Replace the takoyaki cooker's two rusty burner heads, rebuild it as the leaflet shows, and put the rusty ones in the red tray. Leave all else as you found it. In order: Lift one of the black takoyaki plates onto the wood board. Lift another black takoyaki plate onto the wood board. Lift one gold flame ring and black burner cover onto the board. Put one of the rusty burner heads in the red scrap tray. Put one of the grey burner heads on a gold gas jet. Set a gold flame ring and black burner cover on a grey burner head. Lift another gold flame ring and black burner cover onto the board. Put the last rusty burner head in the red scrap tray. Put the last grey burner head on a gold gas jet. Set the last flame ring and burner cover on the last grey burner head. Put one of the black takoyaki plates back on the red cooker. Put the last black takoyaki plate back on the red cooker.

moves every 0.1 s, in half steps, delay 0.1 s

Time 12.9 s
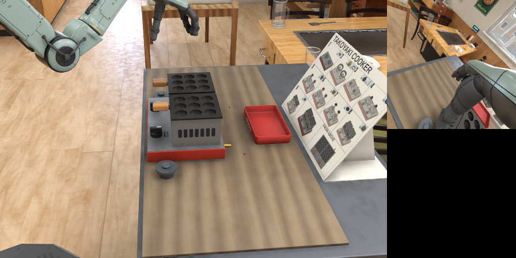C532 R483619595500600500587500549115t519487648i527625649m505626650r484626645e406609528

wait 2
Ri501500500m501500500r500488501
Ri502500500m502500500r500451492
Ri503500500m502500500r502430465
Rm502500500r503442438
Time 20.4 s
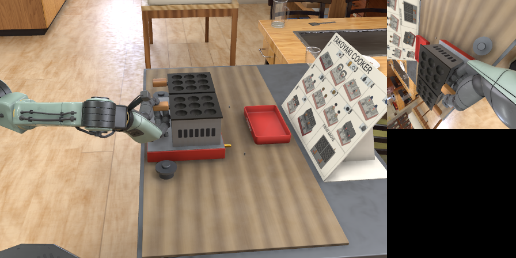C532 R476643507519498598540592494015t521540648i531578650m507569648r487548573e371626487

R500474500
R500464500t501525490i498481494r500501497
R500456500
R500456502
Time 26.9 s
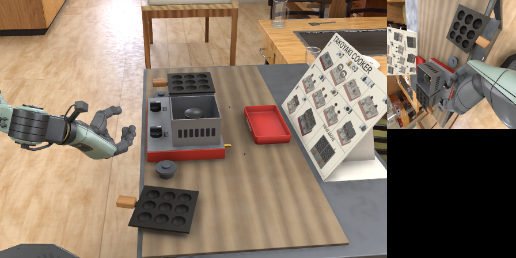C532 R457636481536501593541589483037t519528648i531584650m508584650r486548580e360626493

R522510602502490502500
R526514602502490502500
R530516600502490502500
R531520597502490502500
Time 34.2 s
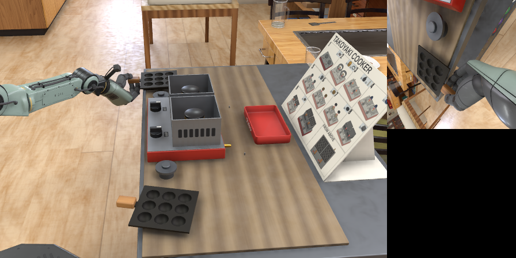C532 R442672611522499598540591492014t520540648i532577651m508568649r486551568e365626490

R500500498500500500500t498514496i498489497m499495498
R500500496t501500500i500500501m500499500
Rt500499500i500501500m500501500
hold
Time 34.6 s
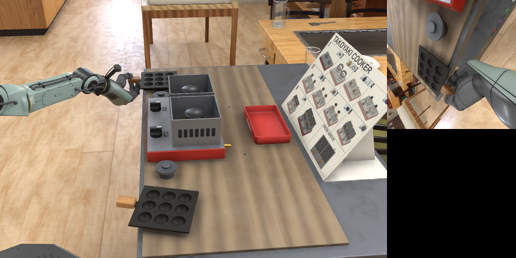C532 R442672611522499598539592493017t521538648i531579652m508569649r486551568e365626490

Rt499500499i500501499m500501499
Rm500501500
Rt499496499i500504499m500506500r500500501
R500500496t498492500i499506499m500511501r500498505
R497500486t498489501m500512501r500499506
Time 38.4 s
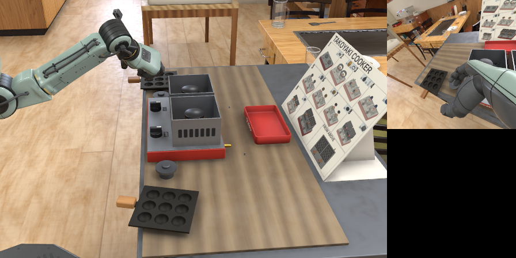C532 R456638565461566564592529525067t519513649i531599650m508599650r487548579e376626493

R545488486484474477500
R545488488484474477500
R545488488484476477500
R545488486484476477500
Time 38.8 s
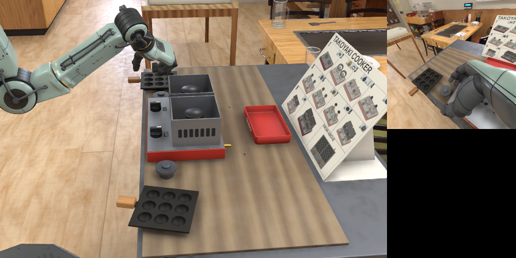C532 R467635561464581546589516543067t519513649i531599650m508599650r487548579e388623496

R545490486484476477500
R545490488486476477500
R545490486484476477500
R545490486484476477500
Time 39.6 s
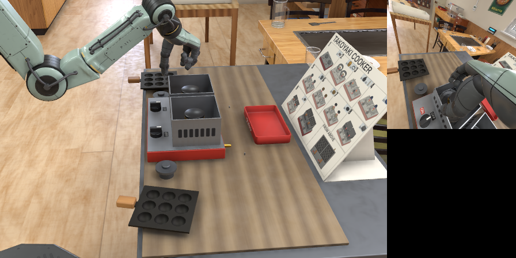C532 R488631553484598513569502572067t519513649i531599650m508599650r487548579e407616501

R541510486484476477500
R529526491488484483500
R516536496495492490500
R504528498498496496500
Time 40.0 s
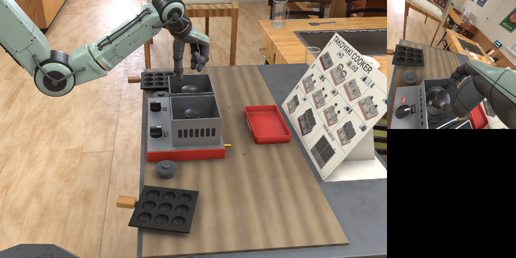C532 R498634550498600501556500583067t519513649i531599650m508599650r487548579e411614502

R502510498
hold
hold
hold
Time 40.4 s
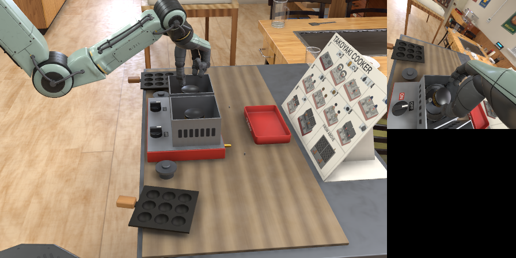C532 R499638549500600500555500584067t519513649i531599650m508599650r487548579e410615501

R500518502500504500500
R500534502500508500500
R500540502500508500500
R500542500500506500500
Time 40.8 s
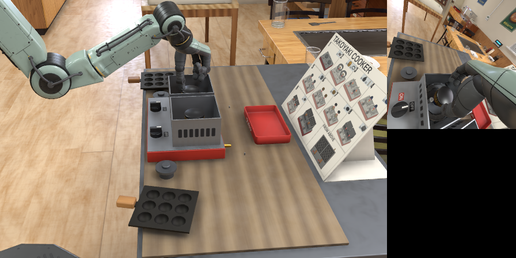C532 R499643550499600500558501581067t519513649i531599650m508599650r487548579e409615501

R500538500
R500530500
R500518500
hold
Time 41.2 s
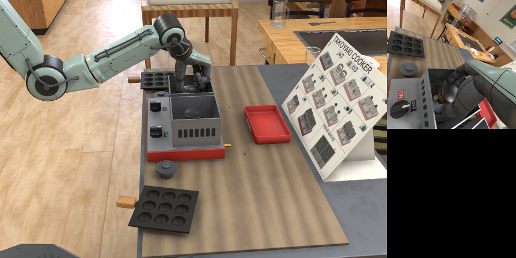C532 R499650550499600500559501580067t519513649i531599650m508599650r487548579e406617501

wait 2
Rt500506500i500497500m500497500
Rt500509500i500493500m500493500
Rt500511500i500491500m500490500
Rt500511500i500490500m500489500
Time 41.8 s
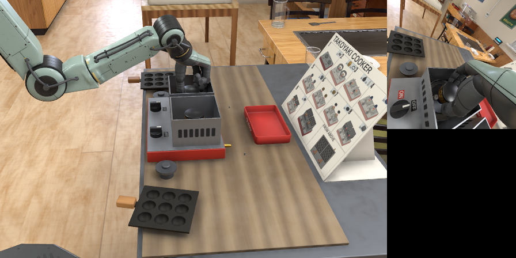C532 R499651550499600500559501580062t519516649i531598650m508598650r487548579e406617501

Rt500497500m499500500
Rt501510498i499495499m500496498r500500499
Rt502524495i499491498m500491497r500500496
Rt503534492i498487497m500486496
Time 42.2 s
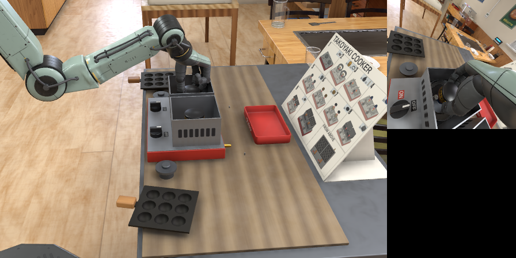C532 R499650550500600500559500580053t519519649i531590651m508591650r487548579e406617501

Ri498486497r500500496
Rt503532492i498483497m499484496r500500497
Rr500500497
Rr500501497
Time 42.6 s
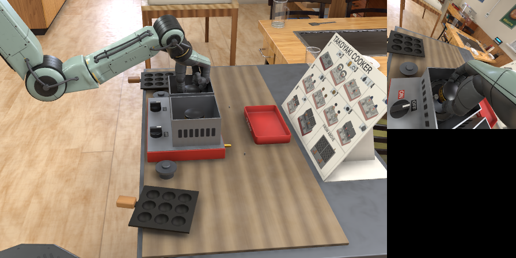C532 R499651550499600500559501580049t519523649i531590650m508590649r487549574e406617500

hold
R500492500r500501497
R500478500
R500464500r500501497
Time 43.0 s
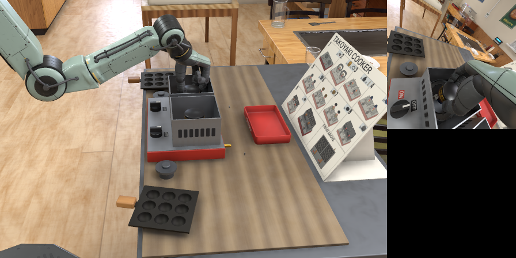C532 R499650550499600500559501580049t519522649i531590650m507590649r487550571e406617501

R500452500
R500452500
R500456500r500501499
R500468500500500500500
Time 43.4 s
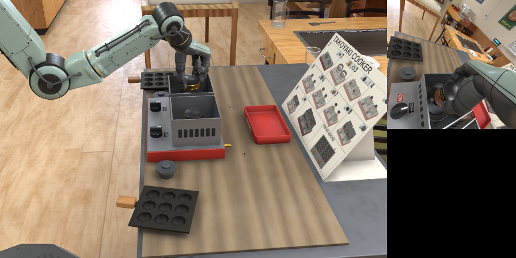C532 R499641550500600500560500580049t519522649i531590650m507590649r487551568e408616501

hold
hold
hold
hold
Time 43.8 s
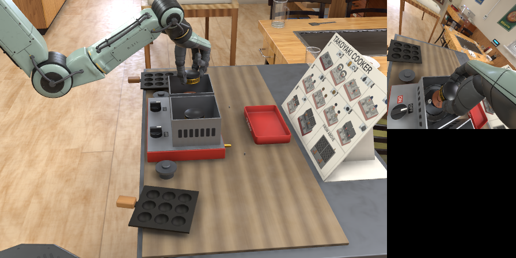C532 R499637550500600500560500580049t519522649i531590650m507590649r486551567e409615502

R499494528
R500490558500498500500
R502494582
R501500598500498500500
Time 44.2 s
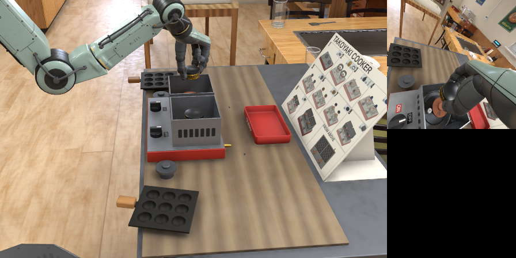C532 R499636558500600500559500581049t519522649i531590650m507590649r486551567e411614504

R500508602
R499518599502498498500
R501536590502496498500
R499550576
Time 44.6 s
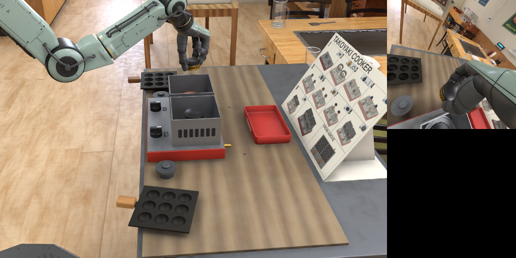C532 R499640580499600500557501582049t519523649i531590650m507590649r486551567e414610514

R499558554
R499560532
R499556514
R500548504
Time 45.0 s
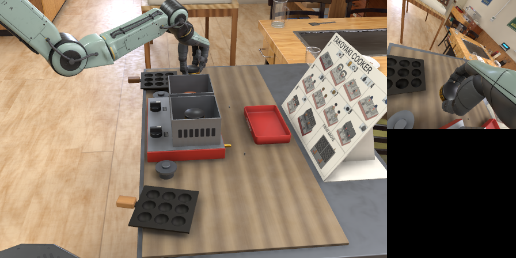C532 R499652591499600499557501582049t519523649i531590650m507590649r486551567e414608519

R500546500
R500546498
R498546498t502533491i498483496m501485496
R500544498
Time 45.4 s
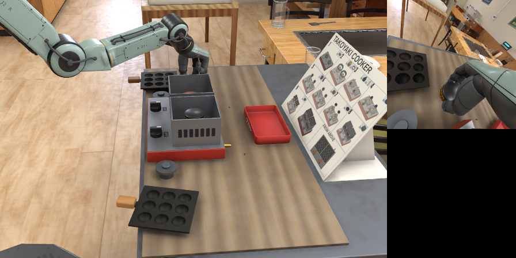C532 R499663591500600500557500582049t519523649i531590650m507590649r486551567e413609519

R500540500
R500534500
R500520500
hold
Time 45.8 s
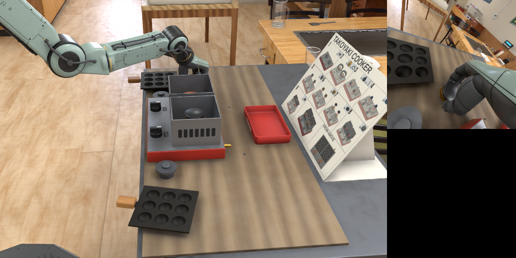C532 R499672591500600500557500582048t519523649i532590650m508590650r486551567e413609519

hold
hold
R498500500
Rt503525495i498488498m500488497
Rt501508499i499496499m500496499
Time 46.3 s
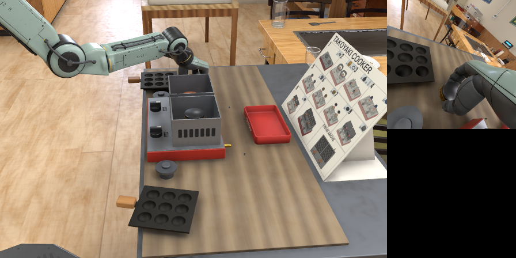C532 R499672591500600500557500582048t519523649i532590650m508590650r486551567e413609519

R500498500t500499500i500501500m500501500
hold
R500496500i500501500m500501500
Rt500500499
Rt500498500i500503500m500503500
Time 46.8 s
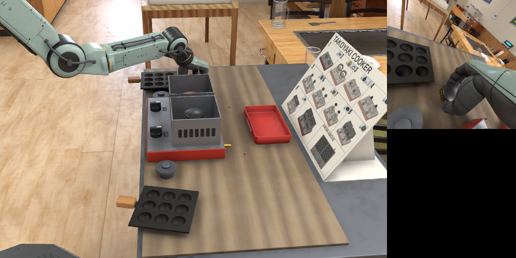C532 R499672591500600500557500582053t519520649i532592650m508592650r486551567e413609519

Rt500493500i499506500m500507500r500499504
R500496500t501491500i499508500m500509500r500499506
R500480498t501495500i499505500m500505500r500499506
R500460498m500501500r500499506
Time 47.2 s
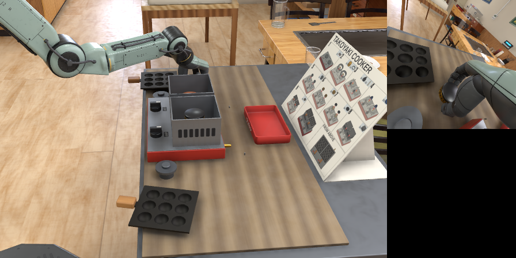C532 R499671592500600500557500582065t519514649i531598650m508599650r487550571e413609519

R500448500m500499500r500499506
R500450500r500499505
R500470500r500499503
hold
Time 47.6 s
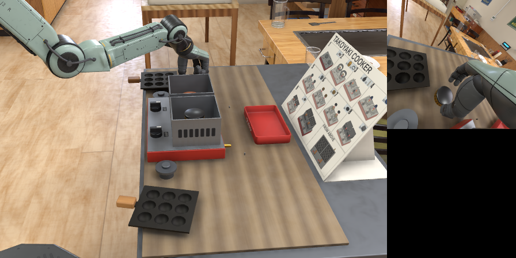C532 R499663591500600500557500582069t519512649i531600650m508600650r487549578e413609519

hold
R500468500
R500432498
R501412486500498500500
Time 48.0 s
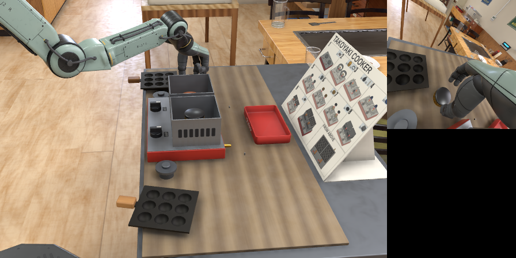C532 R499658591500600500557500582068t519512649i531600650m508600650r487548580e413609519

R499410468
R498424440
R500444416
R499468402i500499500
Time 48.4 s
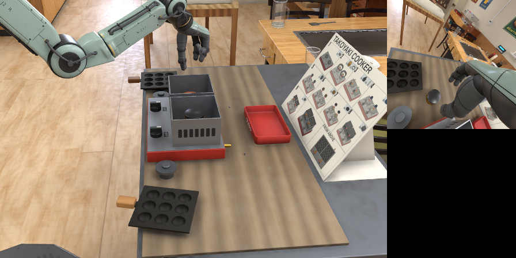C532 R499639584501600501556499583068t519513649i531600650m508600650r487548580e414609516

R498484396498498502500
R498498394
R498506398
R499516422
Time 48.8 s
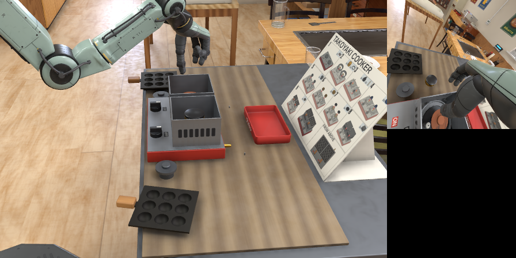C532 R499634562501600501556499583068t519513649i531599650m508600650r487548580e412613507

R499522452
R500518478
R499508492
R500502498
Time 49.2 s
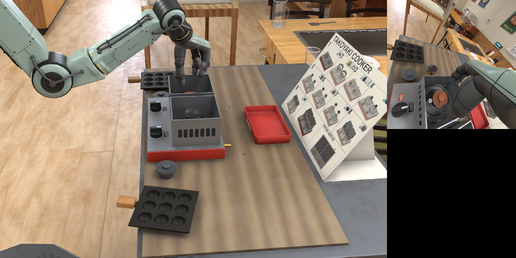C532 R499638550500600500555500583068t519513649i531599650m508600650r487548580e410615501

hold
hold
R500522500500502500500
R500544502500504500500
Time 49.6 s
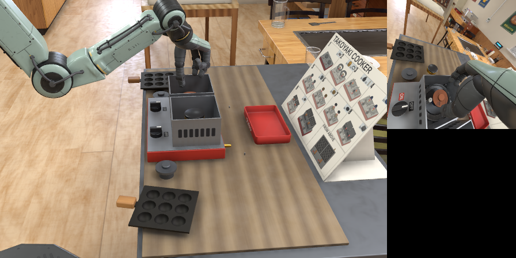C532 R499638549500600500555500583068t519513649i531599650m508600650r487548580e410615501

R500552502500504500500
R502552500
R502548500
R500540500
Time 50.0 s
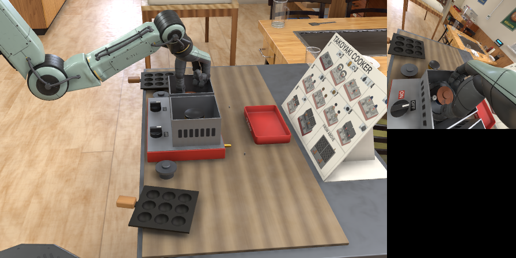C532 R499649550499600500557500582068t519513649i531599650m508600650r487548580e407616501

R498522500
R498506500
R500500500
hold
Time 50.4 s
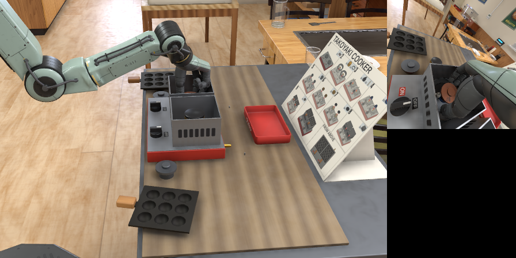C532 R499654550500600500557500582068t519513649i531599650m508600650r487548580e405617500

Rt500502500i500498500m500498500
Rt500506500i500495500m500495500
Rt500509500i500492500m500492500
Rt500510500i500490500m500490500
Rt500511500i500489500m500489500
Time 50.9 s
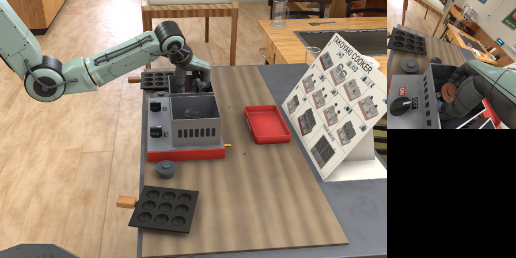C532 R499654550500600500557500582055t520519649i531593650m508593650r487548580e405617500

Rt500503499i499497499m500499499
Rt501516497i499493498m500495497r500500497
Rt503529494i498488497m500490496r500500496
Rt503532493i498485497m500487496
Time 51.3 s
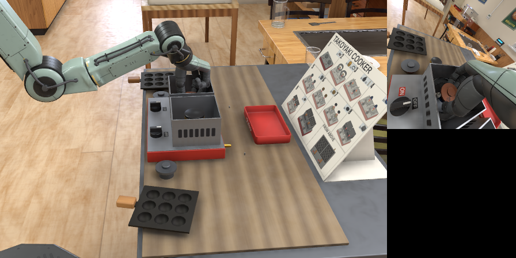C532 R499654550500600500557500582051t519521648i531591650m508590649r487548578e405617500

Rt503532492i498482496m500485496r500500497
Rr500500497
Rr500500497
Ri498482497r500501497
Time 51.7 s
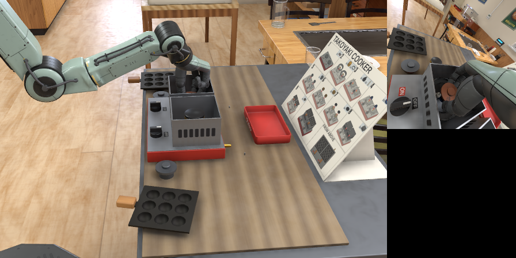C532 R499654550500600500557500582050t520522648i531591650m508590649r487548574e405617500

R500496500r500501497
R500480500
R500460500r500501497
R500440500
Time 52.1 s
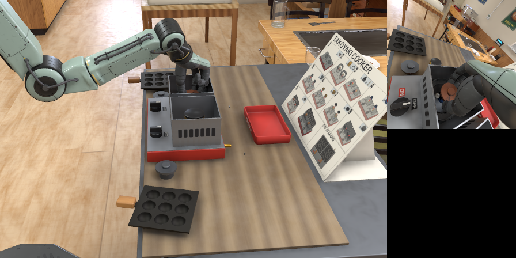C532 R499651550500600500557500582049t520522648i531591650m508590649r487549570e405617500

R500428500
R500430500r500502499
R500440500
R500466500
